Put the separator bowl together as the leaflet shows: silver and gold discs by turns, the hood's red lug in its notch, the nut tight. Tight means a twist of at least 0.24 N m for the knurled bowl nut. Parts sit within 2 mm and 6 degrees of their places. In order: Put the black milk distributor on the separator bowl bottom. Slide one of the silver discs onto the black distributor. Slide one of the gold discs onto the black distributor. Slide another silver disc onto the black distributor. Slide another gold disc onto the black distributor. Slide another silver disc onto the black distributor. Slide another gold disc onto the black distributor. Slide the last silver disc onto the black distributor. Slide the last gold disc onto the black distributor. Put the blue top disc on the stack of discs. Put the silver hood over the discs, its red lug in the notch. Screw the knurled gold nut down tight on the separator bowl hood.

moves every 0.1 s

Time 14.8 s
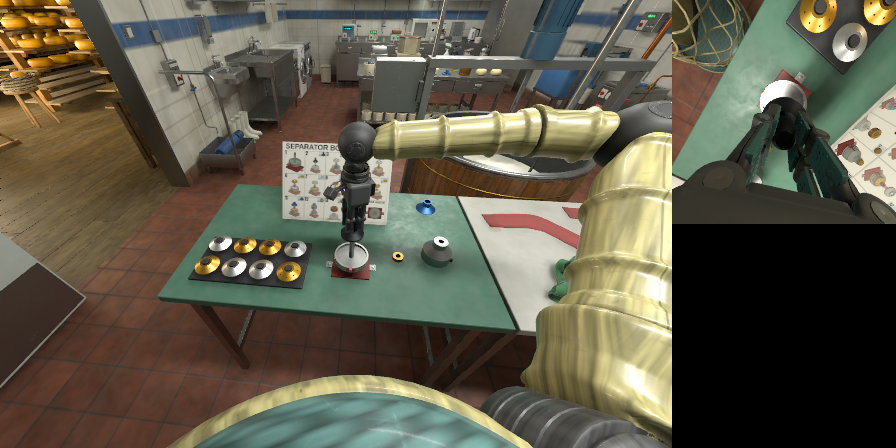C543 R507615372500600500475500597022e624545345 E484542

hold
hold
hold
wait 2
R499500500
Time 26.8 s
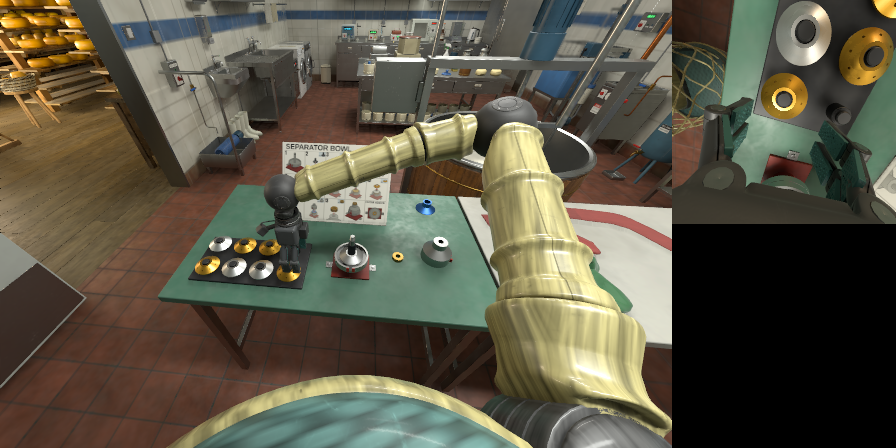C543 R462643364501600500510500600084e576550369 E484542

R485513496
R495508499
hold
hold
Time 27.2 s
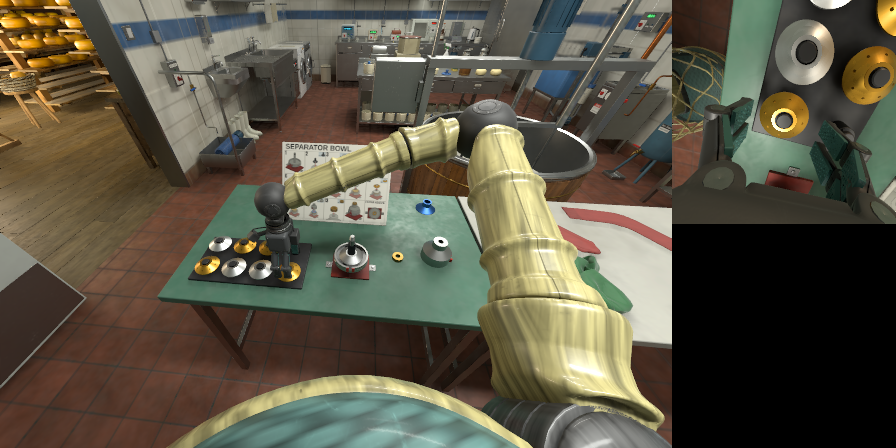C543 R458647363500600500510500600084e571551370 E484542

hold
R501500500
hold
hold
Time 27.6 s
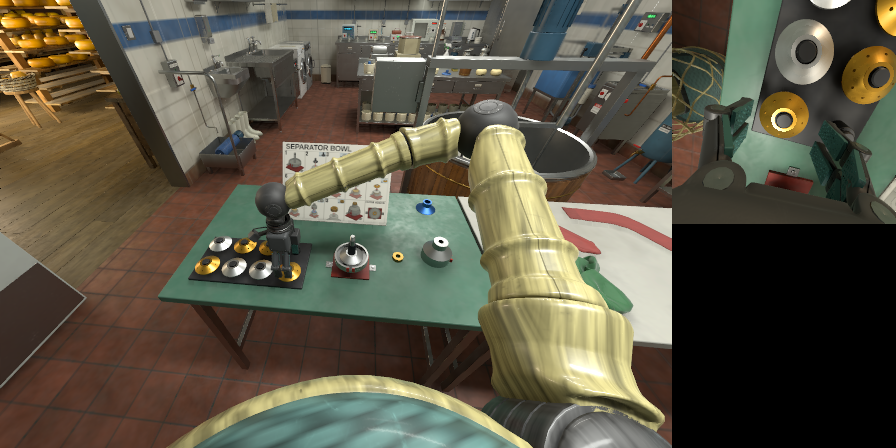C543 R458647363500600500510500600084e572551370 E484542

hold
R499507500
R499515500
R499521500
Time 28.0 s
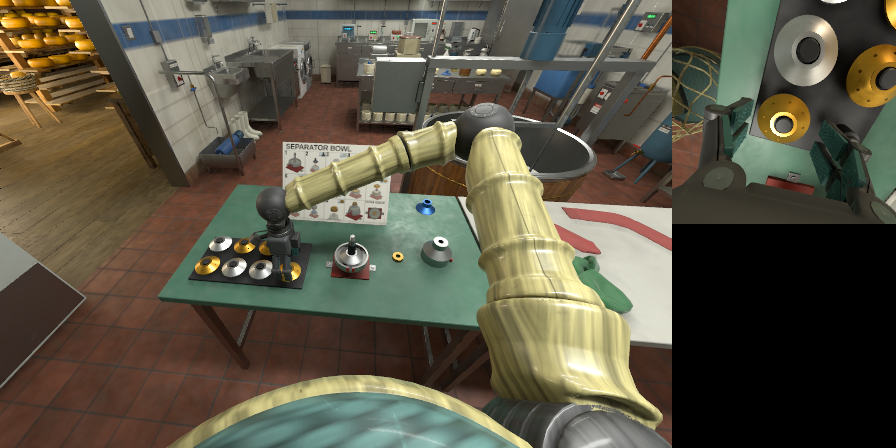C543 R458651364500600500510500600084e571553371 E484542

R500521500
R500515500
R500507500501500500484
R500502499
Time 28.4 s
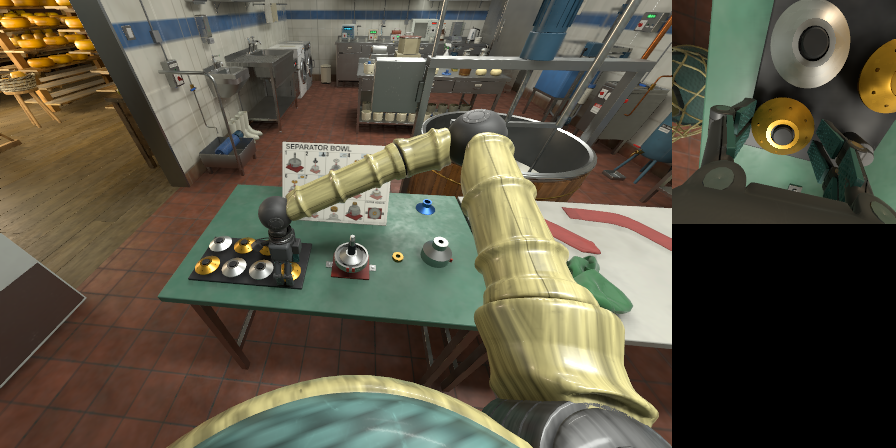C543 R458657364500600500510500600073e570556372 E484542

R500499499500500500500
hold
hold
R500500500500500500493
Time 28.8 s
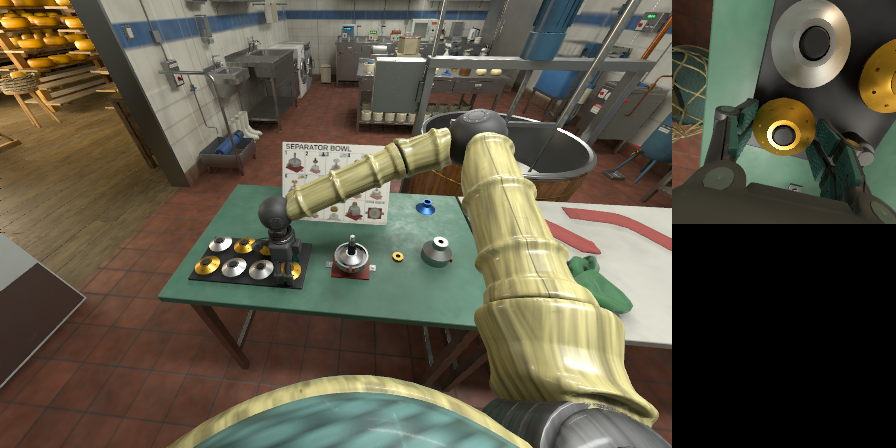C543 R458656364500600500510500600073e570556372 E484542

Re501503500
hold
hold
R499491500500500500504
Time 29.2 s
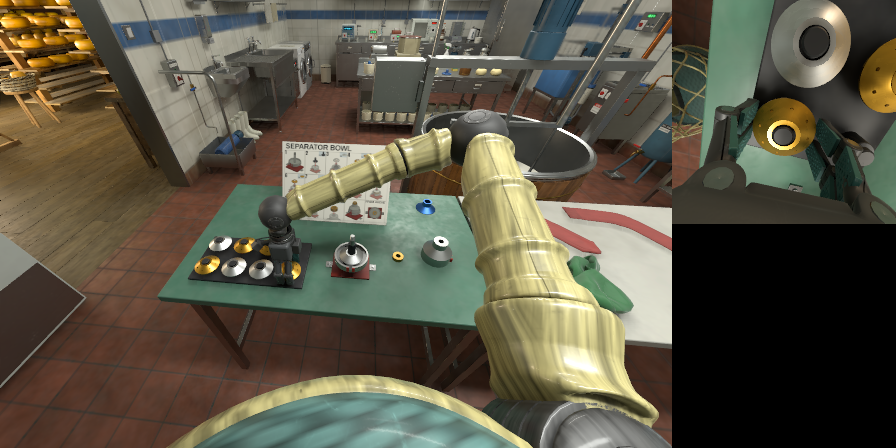C543 R458656364500600500510500600073e570556372 E484542

R502481500
R513473502
R526469505
R537468507e544488486
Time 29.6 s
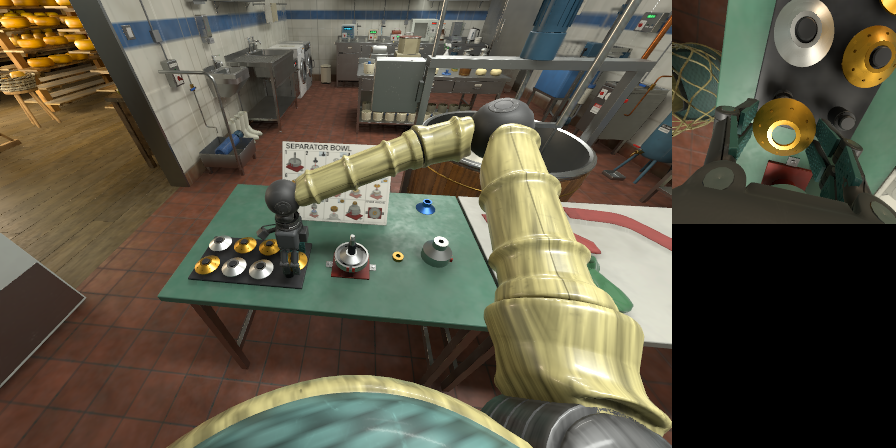C543 R466643365500600500510500600073e578550369 E484542

R543470508
R544471508
R544471508
R545472509
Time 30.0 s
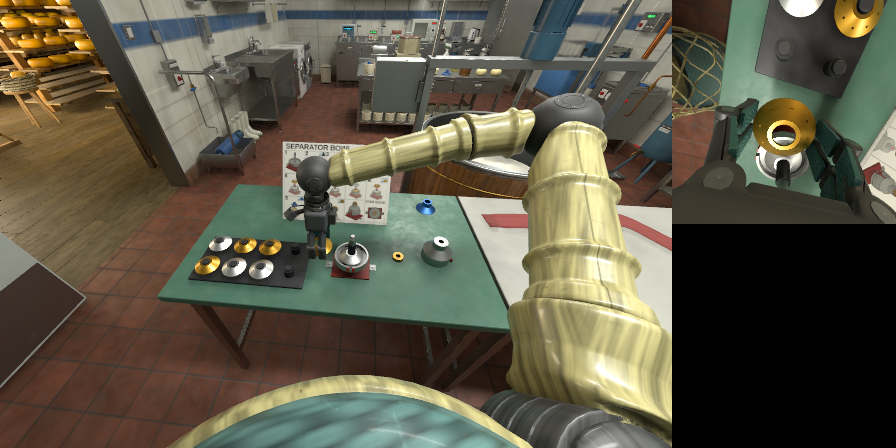C543 R486631369499600500510500600073e600546360 E484542

R546475509e547499475
R547483509
R545493509
R531503506
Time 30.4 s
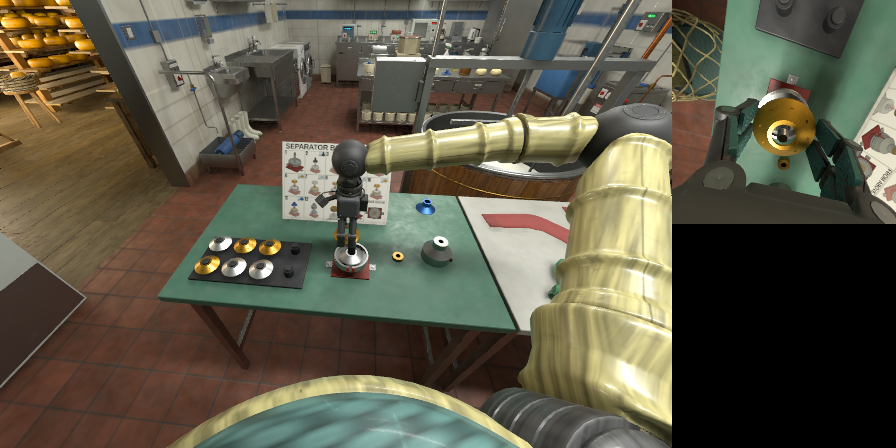C543 R504625372499600500510500600073e620547348 E484542

R515511502
R504510501
hold
hold
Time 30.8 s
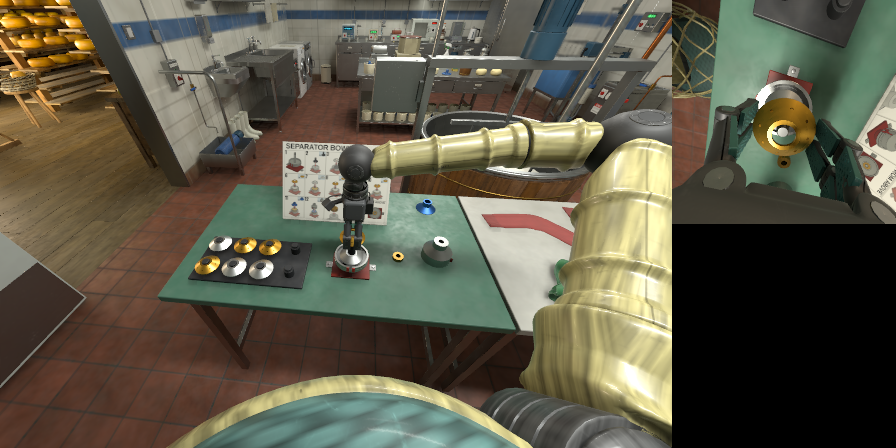C543 R508628373500600500510500600073e623549347 E484542

hold
hold
hold
R500507499
R500516499
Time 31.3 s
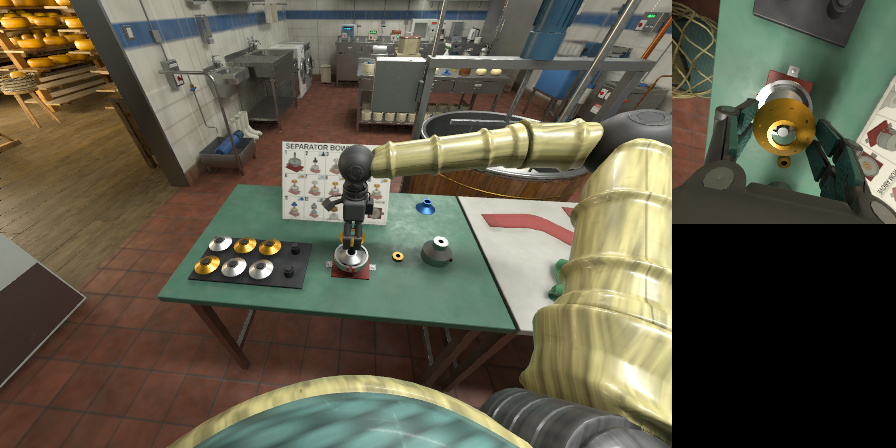C543 R508629373500600500510500600073e623549347 E484542

R500522499
R500524500
R500522499e499512504
R500519499
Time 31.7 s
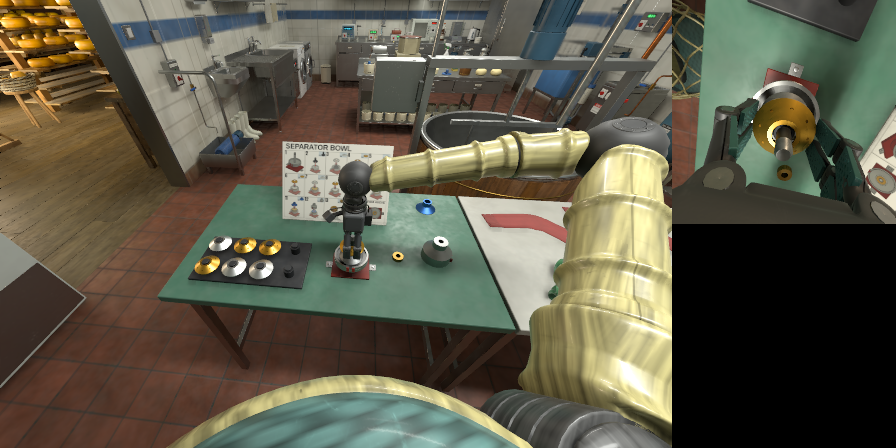C543 R508639372500600500510500600073e622553349 E484542

R500518499
R500516500500500500511
R500510500
hold
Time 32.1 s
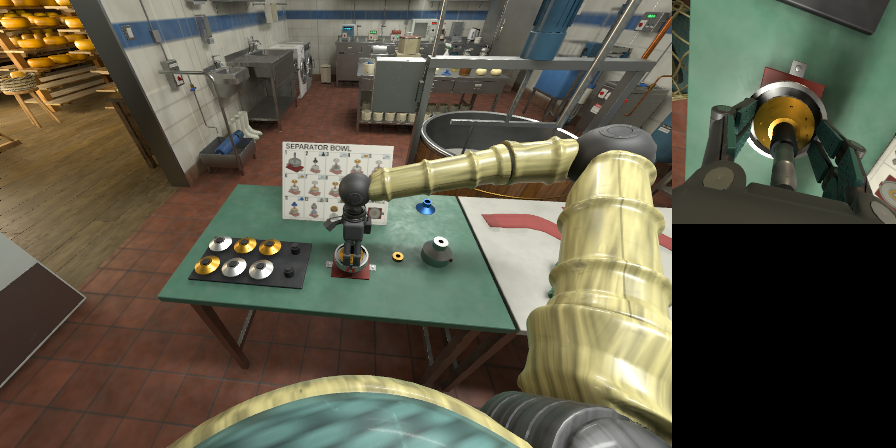C543 R508646372500600500510500600084e621556350 E484542

hold
hold
hold
R499492500
R499483500
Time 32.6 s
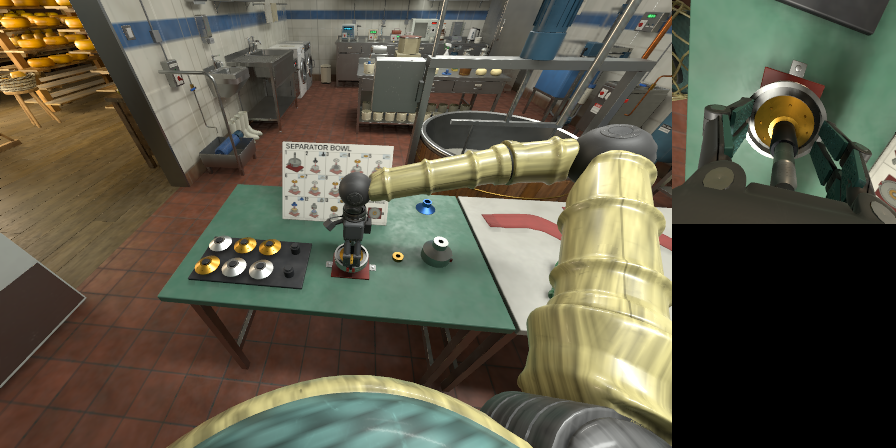C543 R508645372500600500510500600084e621555349 E484542

R498477499
R496475499
R488482499
R478492498e483495511
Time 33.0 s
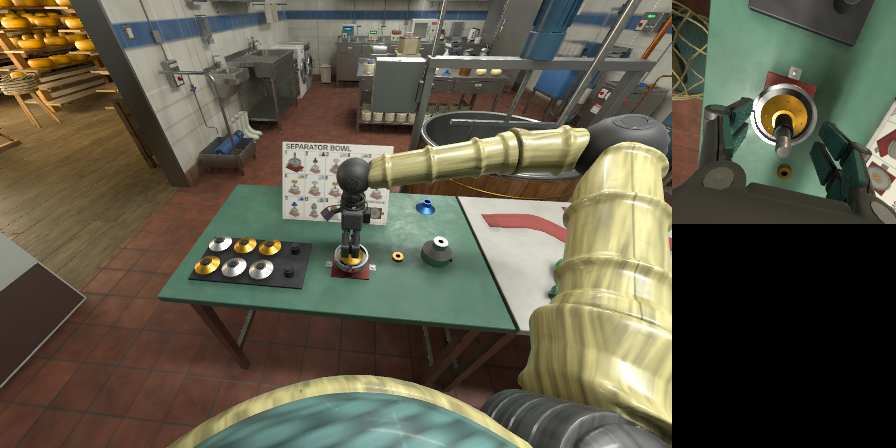C543 R506635372500600500510500600084e620551349 E484542

R467499497e471497518
R459502496e462495522
R453504495e455495524
R450506494e452496523
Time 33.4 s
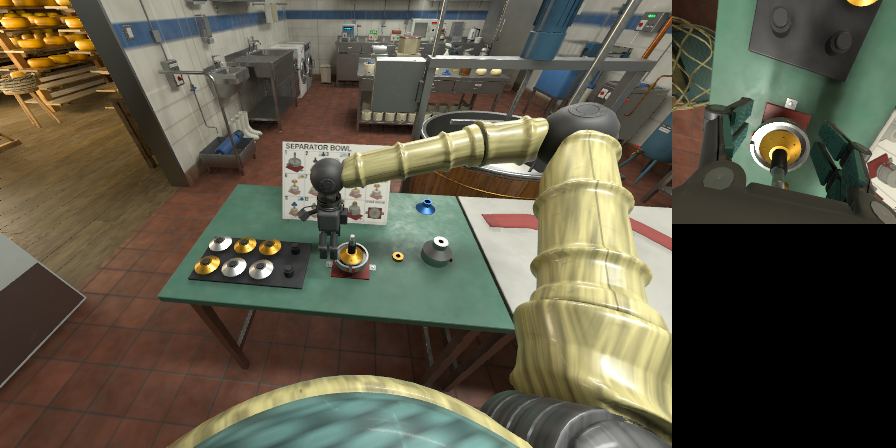C543 R491635371500600500510500600084e604549358 E484542

R450507494e451498521
R450507495e451500519
R450506495e451500516
R450507494e451502514
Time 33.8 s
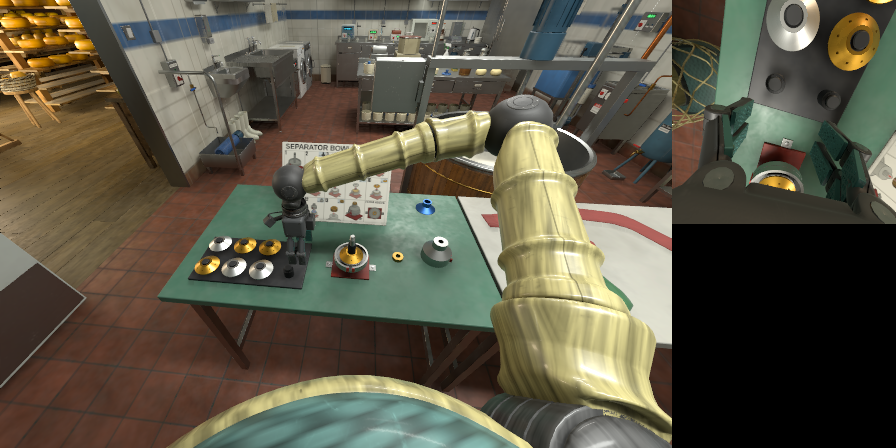C543 R466639369501600500510500600084e581548367 E484542

R450507494e451503512
R450507495e450504510
R452508495e454506508
R456509495
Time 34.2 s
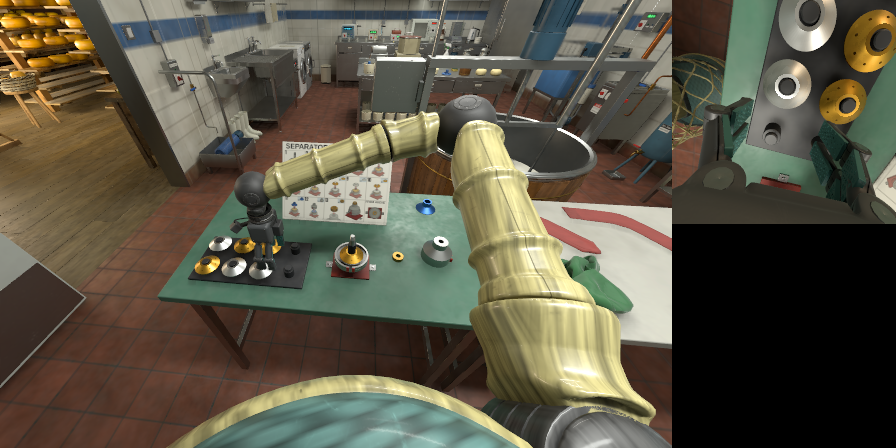C543 R445642366501600499510500600084e559550372 E484542

R470511497
R485512499
R496508500
R499502500
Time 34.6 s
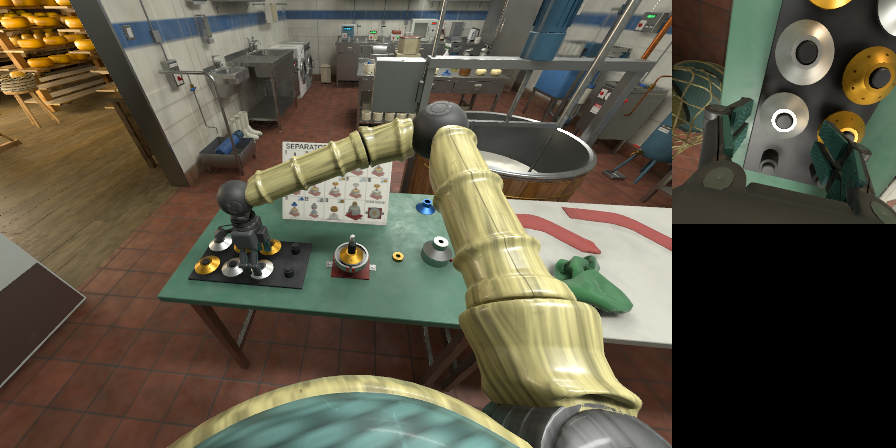C543 R436647366501600500510500600084e549553373 E484542

hold
hold
R501500500
hold
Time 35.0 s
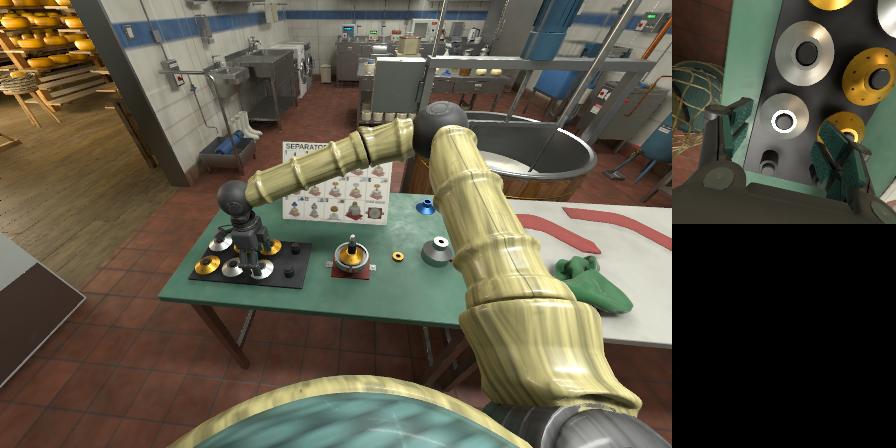C543 R436647366500600500510500600084e549553373 E484542

hold
hold
R500507500
R500515501
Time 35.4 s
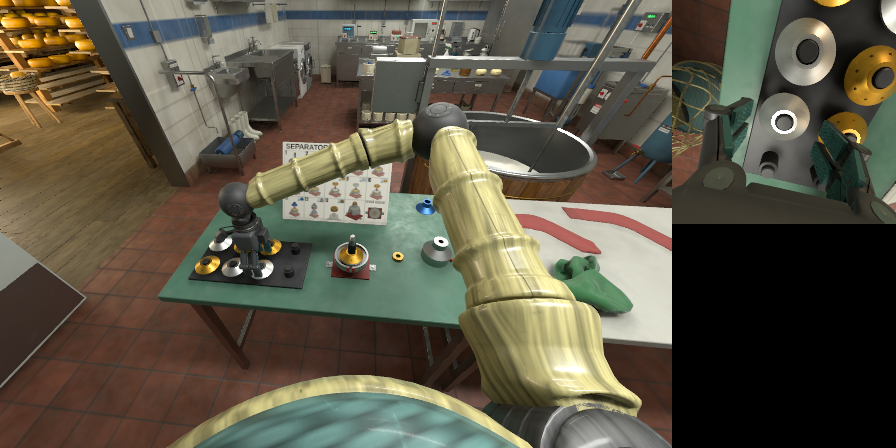C543 R436649366500600500510500600084e549553374 E484542

R500520501
R500520500
R500515499
R500507499500500500484
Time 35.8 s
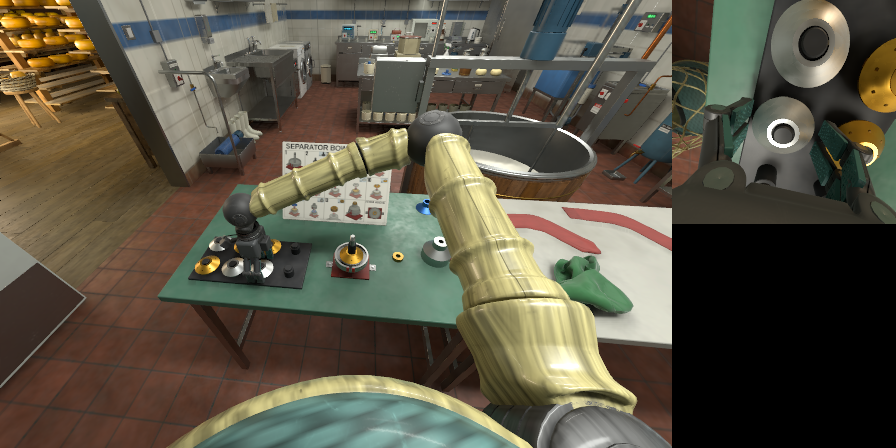C543 R436656366500600500510500600084e548557374 E484542

hold
hold
hold
R499491500
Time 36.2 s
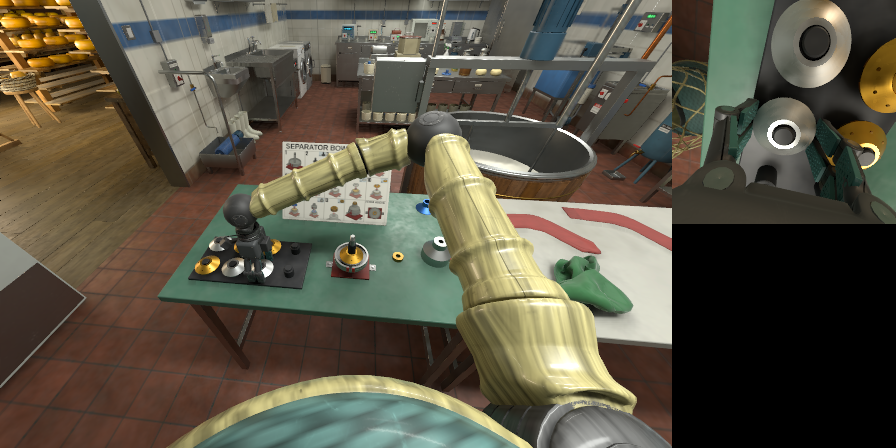C543 R436656366500600500510500600073e548558374 E484542

R501483500501499500492
R512477501
R526475502500500500500
R538476504e543490495
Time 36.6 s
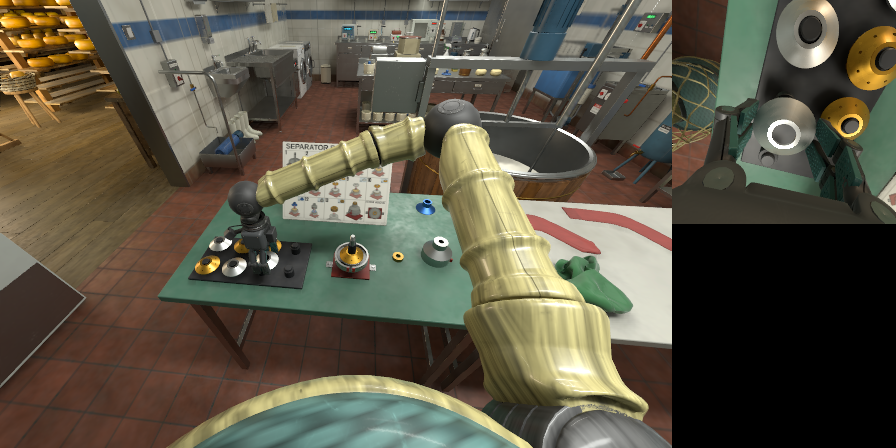C543 R444646367500600501509499600073e555552373 E484542

R545479505
R546480505
R546479505
R548480505
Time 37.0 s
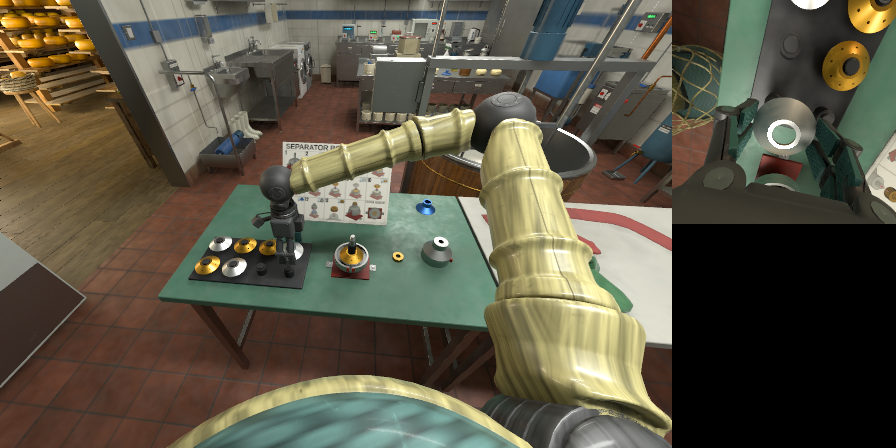C543 R462638368499600501509499600073e577548368 E484542

R549480505e551495483
R548480505
R548480505
R548482505
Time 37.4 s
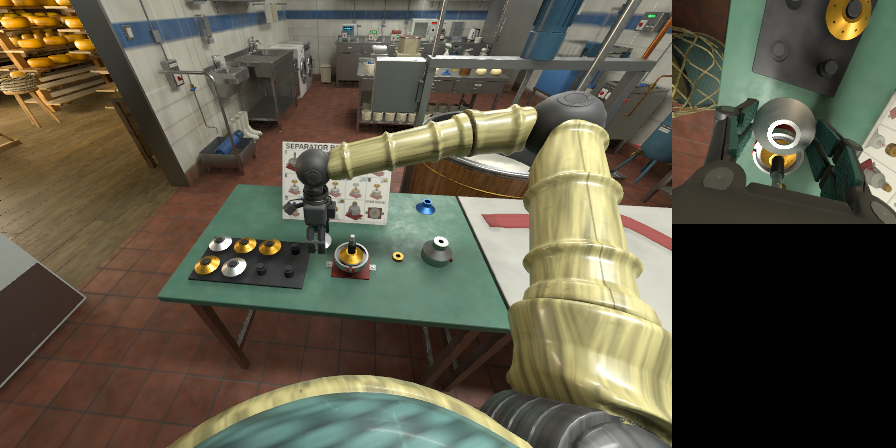C543 R486628370499600501509499600073e600545359 E484542

R548484505
R548490505e546507475
R545497504
R531506503
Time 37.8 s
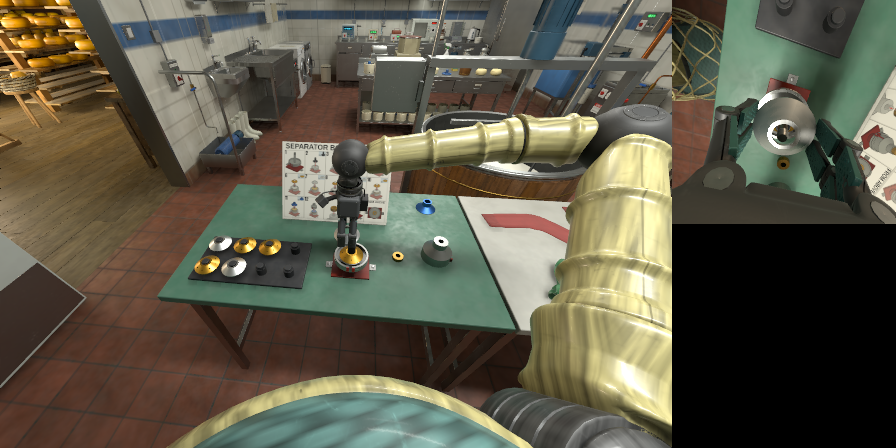C543 R505625372499600500509500600073e620547348 E484542

R515511502
R504509501
hold
hold
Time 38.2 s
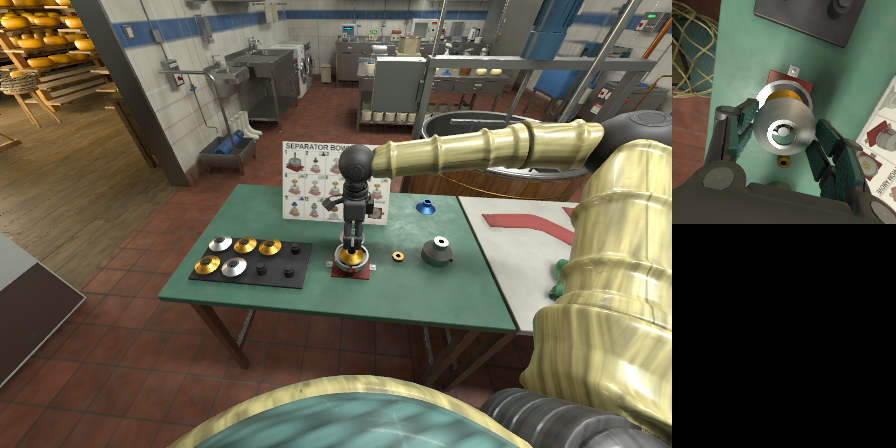C543 R508628372500600500509500600073e623549347 E484542

hold
hold
hold
hold
R500507499
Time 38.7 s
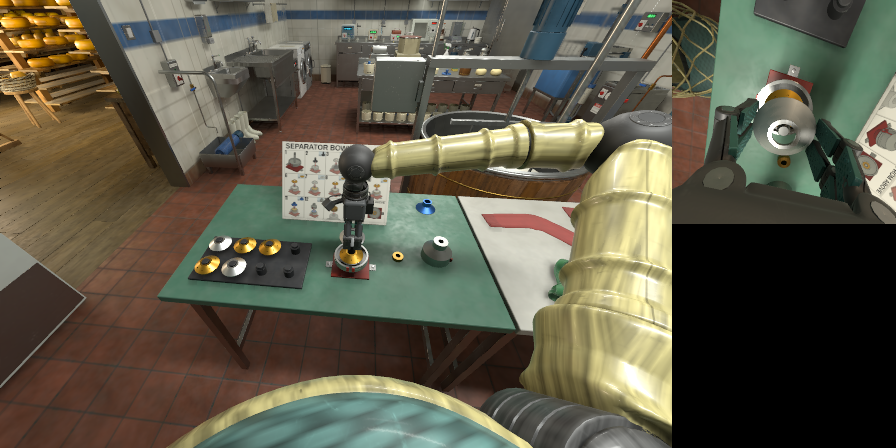C543 R508628373500600500509500600073e623549347 E484542

R500516500
R500522500
R500524500
R500523499
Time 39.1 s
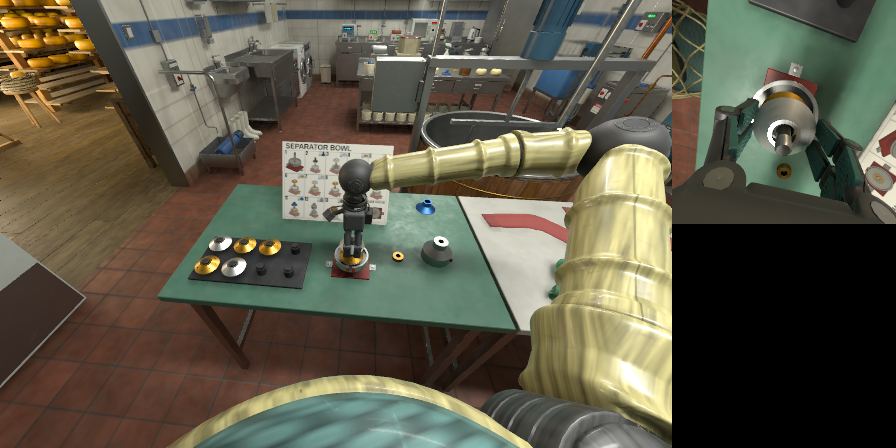C543 R508638372500600500509500600073e622552348 E484542

R500519499
R500518499e500511503
R500516500500500500511
R500510500
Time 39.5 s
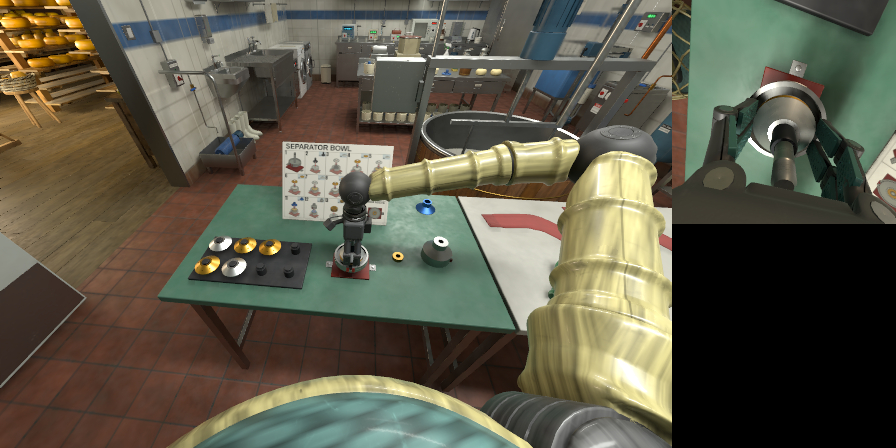C543 R508646372500600500509500600082e622556349 E484542

hold
R499499499
hold
hold
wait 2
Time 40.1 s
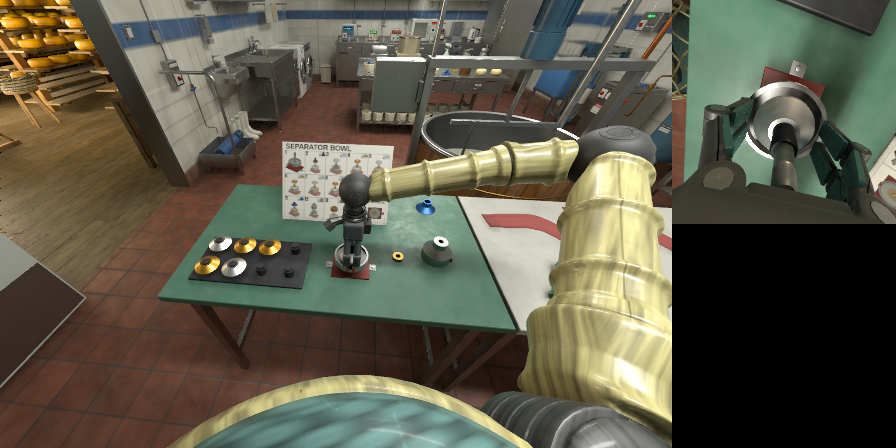C543 R508646372500600500509500600084e621557350 E484542

R499492500
R499484500
R499477500
R497475500
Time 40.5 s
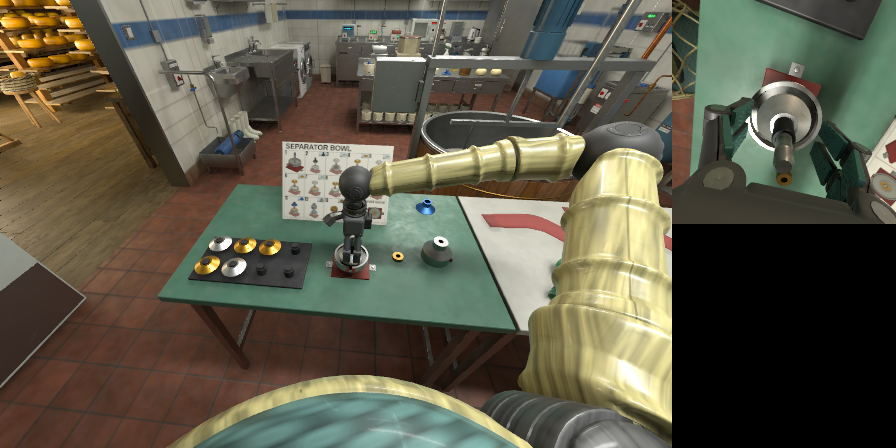C543 R508640372500600500509500600084e622554349 E484542

R489482502
R479493505
R468500508
R459502509e461498523
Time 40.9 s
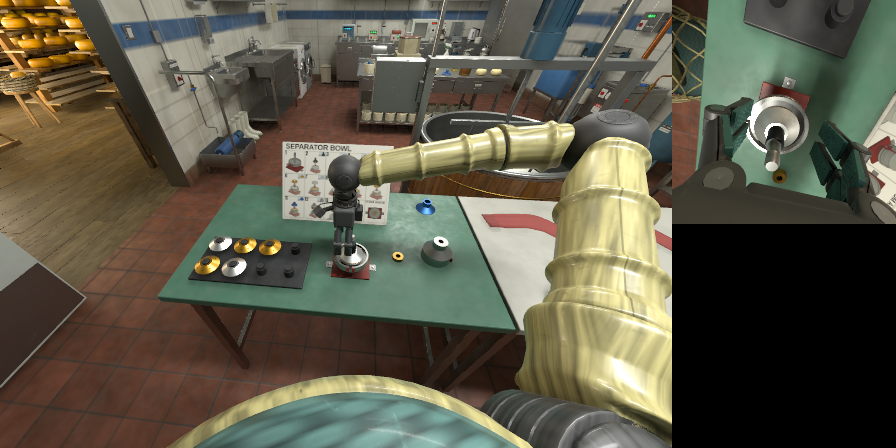C543 R499635375500600500509500600084e614550353 E484542

R454504510
R452506511
R451507511
R451507511
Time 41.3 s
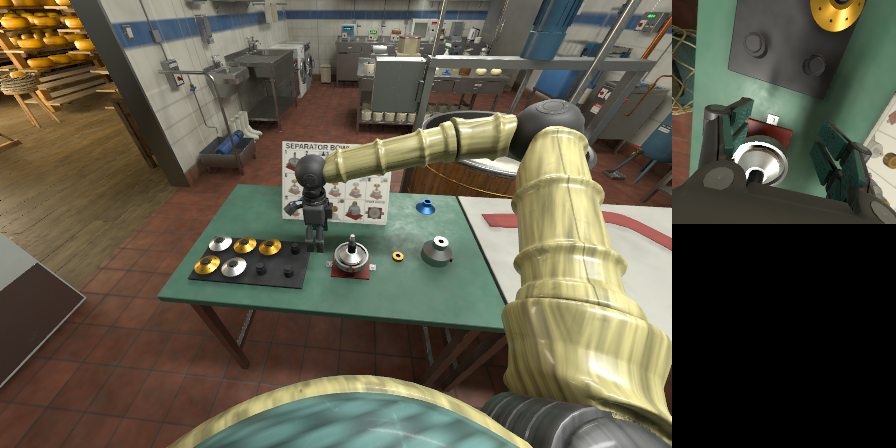C543 R479637380501600500509500600084e593549364 E484542

R451506511e454505517
R451507511
R451507511
R452507511
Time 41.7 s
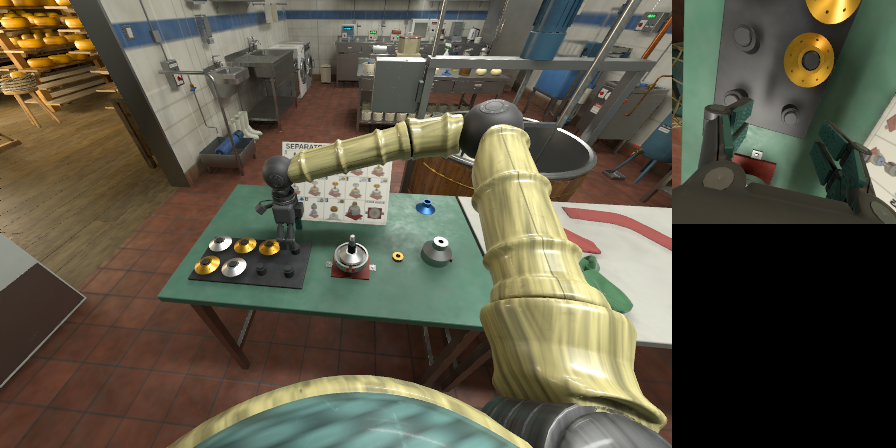C543 R457641385501600499509500600084e571551370 E484542

R454507511
R457509511
R471511507
R485512504
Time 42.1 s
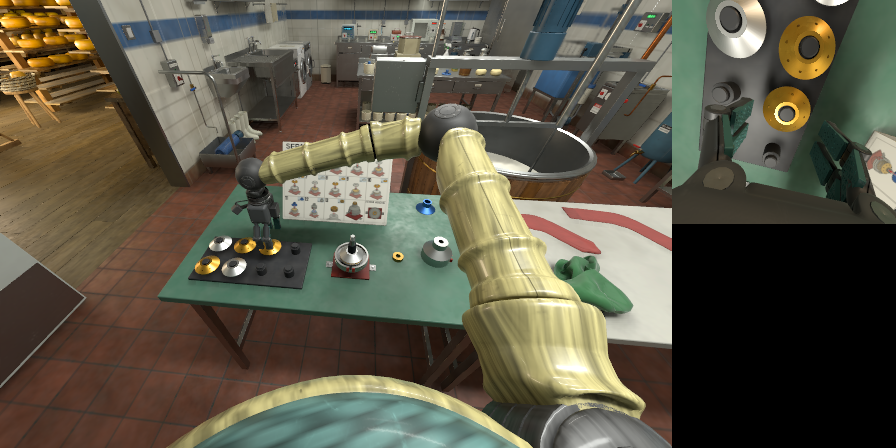C543 R440645389501600499509500600084e554554373 E484542

R496507502
R499502500
hold
hold
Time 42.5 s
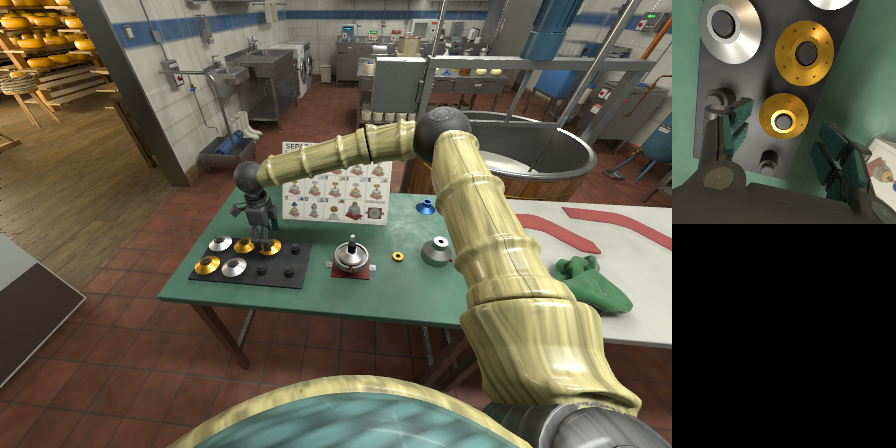C543 R438646390500600500509500600084e552556374 E484542

R501500500
hold
hold
hold
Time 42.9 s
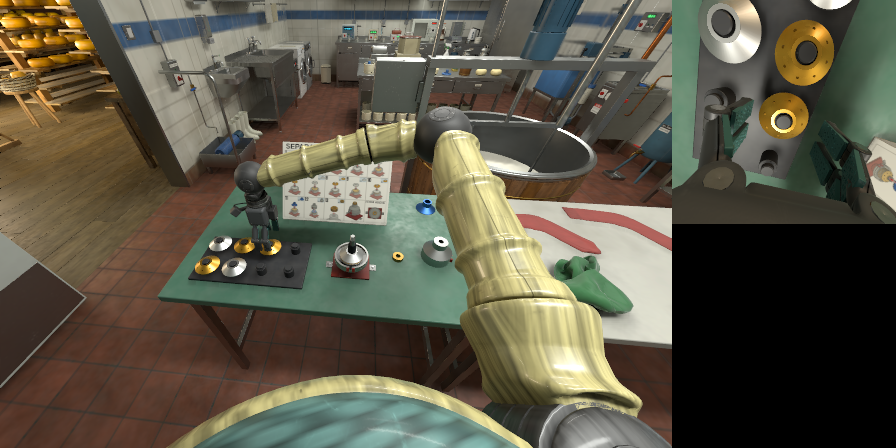C543 R438647390500600500509500600084e552556374 E484542

R500507500
R500515500
R500520500
R500520500e500513502
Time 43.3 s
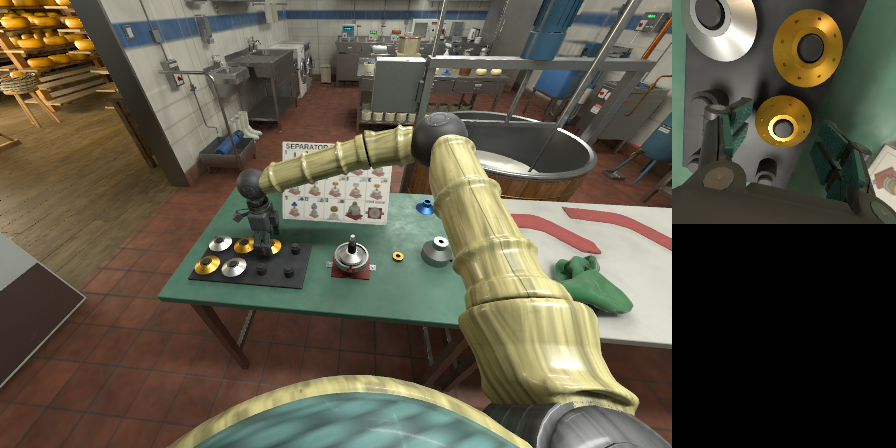C543 R438653390500600500509500600084e551558374 E484542

R501514499
R501507499500500500484
hold
hold
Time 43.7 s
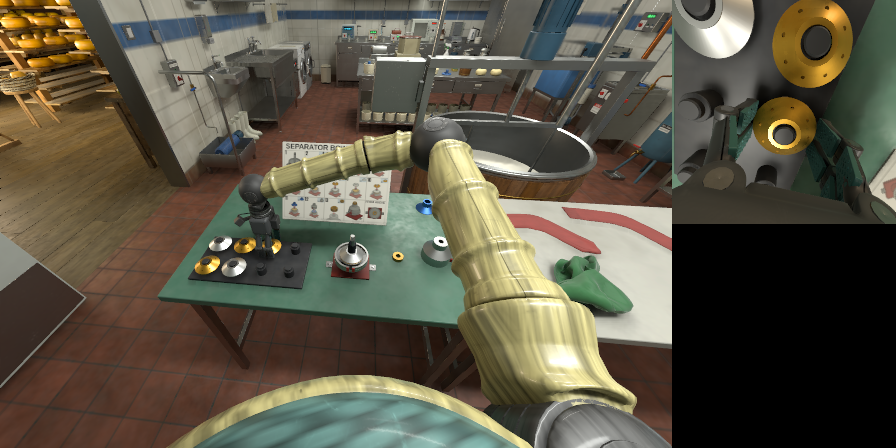C543 R439656390500600500509500600074e551561375 E484542

R499499500
hold
R500499500500500500492
hold
hold
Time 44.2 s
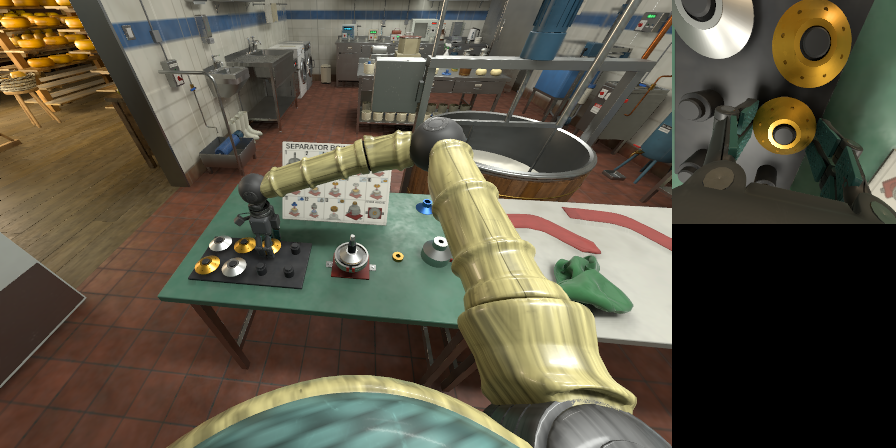C543 R439656390500600500509500600073e551561375 E484542

hold
R500492500
R502484499
R511477497
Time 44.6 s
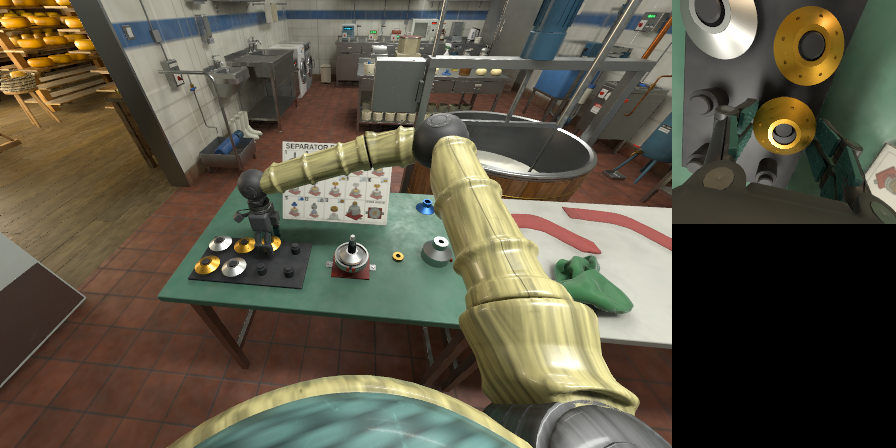C543 R440651389500600500509500600073e552559374 E484542

R523476494
R536476492
R544478489
R545479489
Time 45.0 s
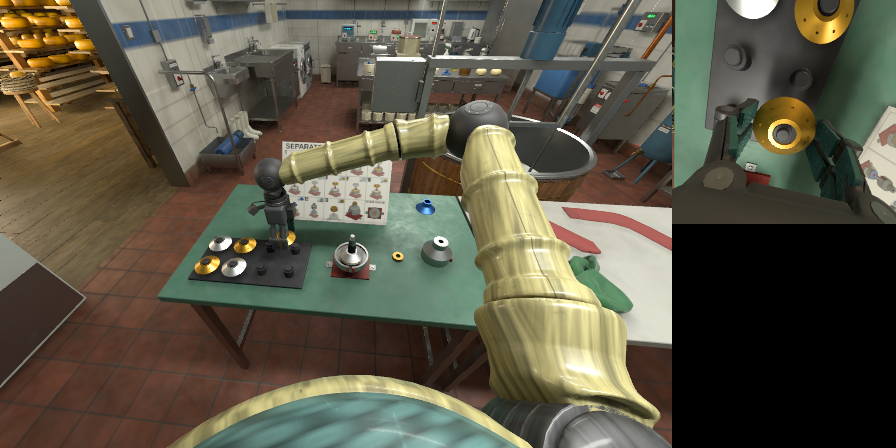C543 R456641385499600501509499600073e568552371 E484542

R545480489e548491488
R547480489e548494486
R548480489
R547479489
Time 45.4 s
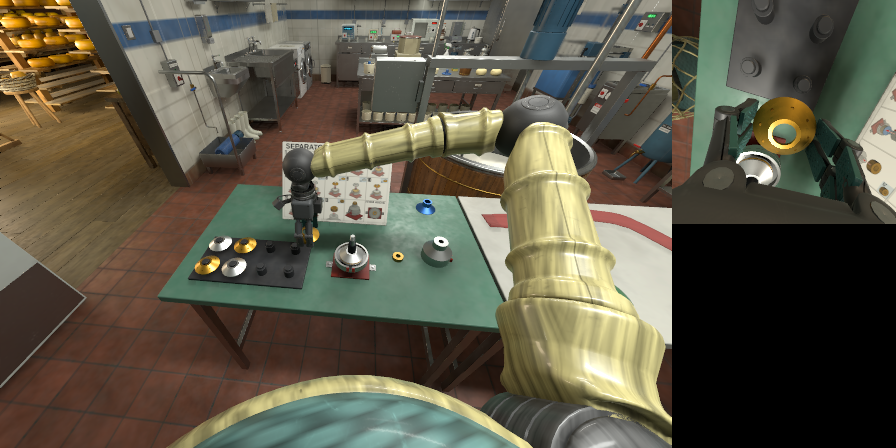C543 R476632380499600501509500600073e589548365 E484542

R546480489
R546482489
R547484489
R547490489
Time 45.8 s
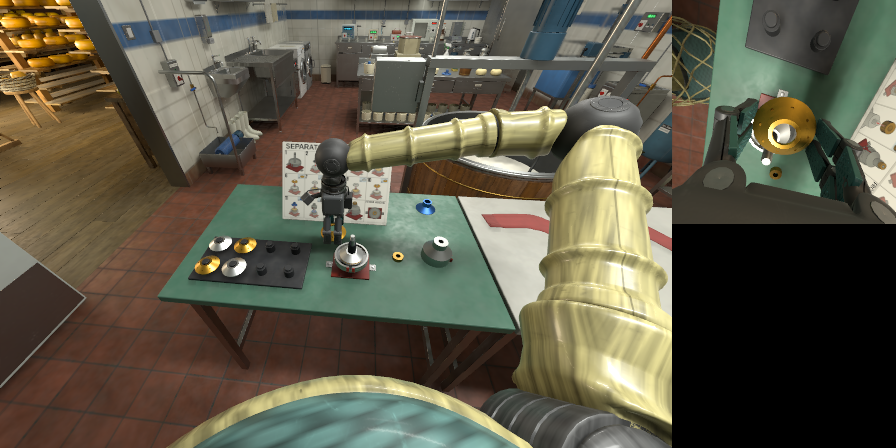C543 R497625375499600501509500600073e610546354 E484542

R543497489e542510476
R530506493
R515511497
R504508499
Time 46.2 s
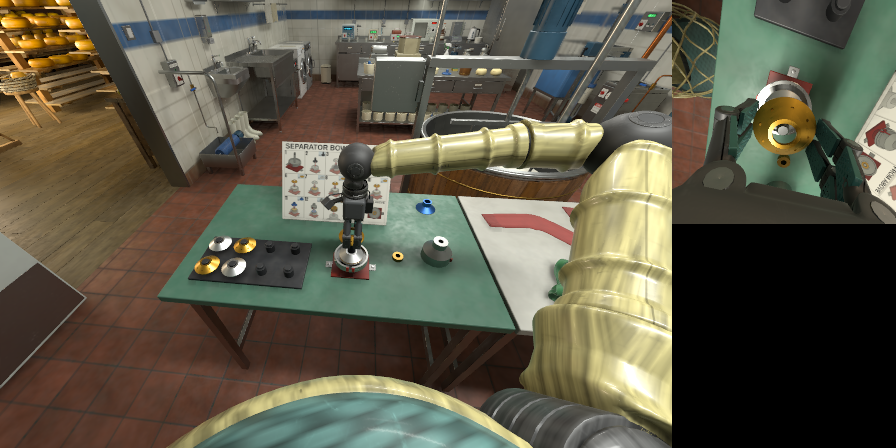C543 R508627372500600500509500600073e623549346 E484542

R500503499
hold
hold
hold
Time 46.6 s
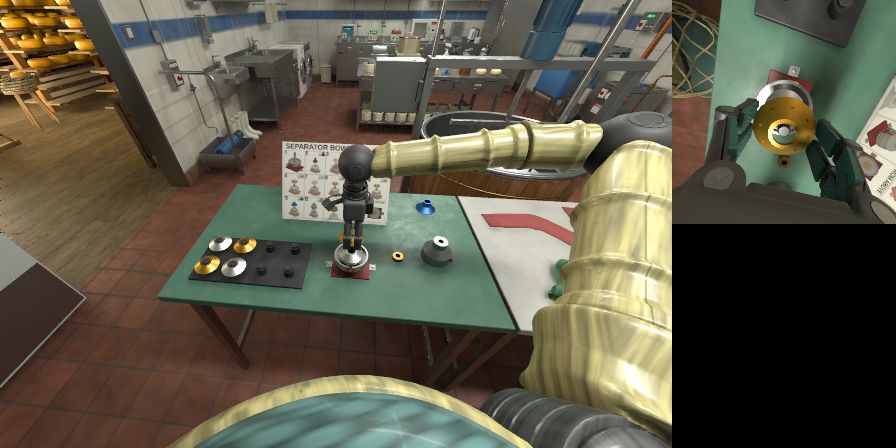C543 R508628372500600500509500600073e623550347 E484542

hold
hold
R500507499
R500516499
R501522500
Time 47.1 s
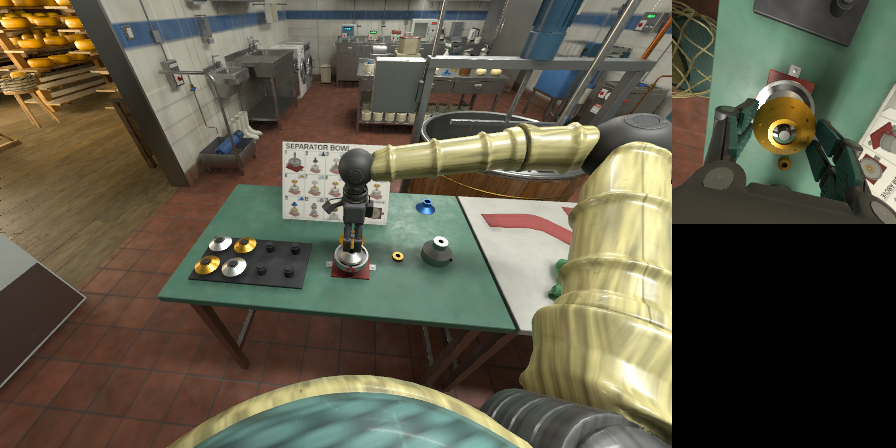C543 R508631372500600500509500600073e623551347 E484542

R501523500
R500521499
R500519499
R499517500
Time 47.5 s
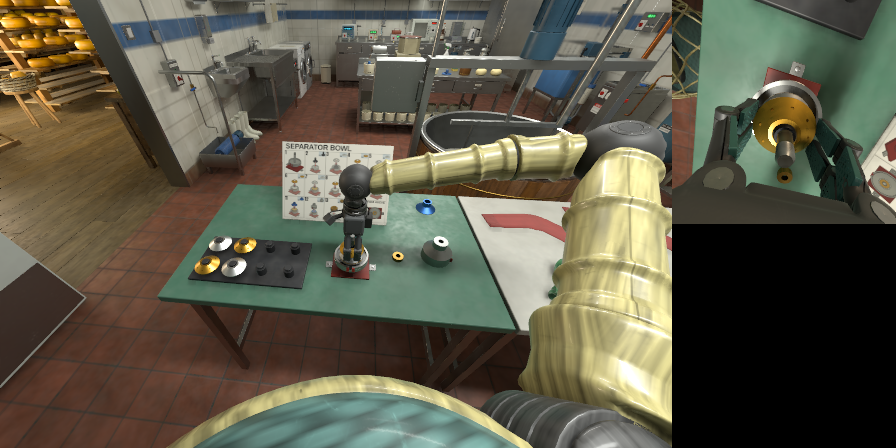C543 R508641372500600500509500600073e622554349 E484542

R499515500501500500511
R500509500
R500503499
hold
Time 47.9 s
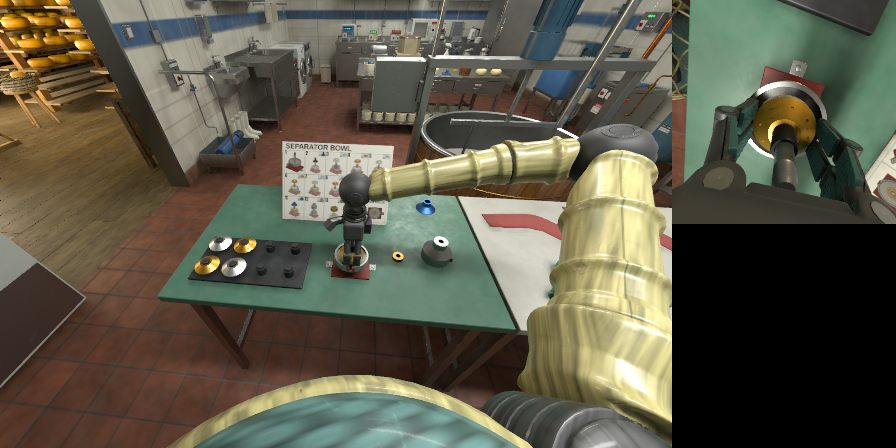C543 R508645372500600500509499600073e621556349 E484542

hold
hold
hold
hold
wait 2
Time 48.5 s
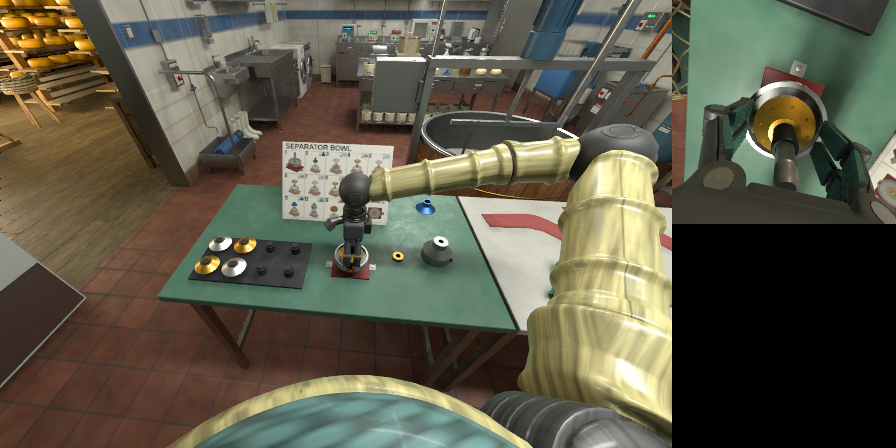C543 R508645372500600501509499600085e622556349 E484542

R500492500
R499484500e504496497
R498478500e503495497
R496476499
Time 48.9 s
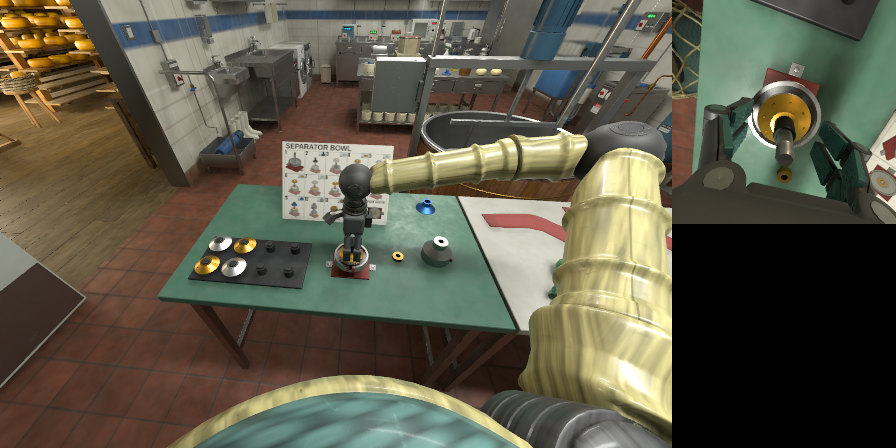C543 R508638372500600501509499600085e622554348 E484542

R488483499
R478493499
R466499499499500500500
R458502498
